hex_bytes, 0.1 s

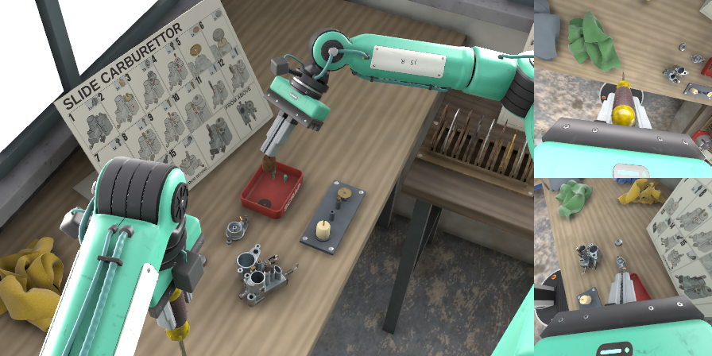R -1 899 841, -51 71 -49, -69 -1 72, 2. L -118 720 411, 5 100 -2, 41 0 91, 31. Base. Camera 1053, -1 76 65, 100 1 0

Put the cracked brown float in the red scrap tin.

75F829844800800800FA0800800800800800800FFF800800800
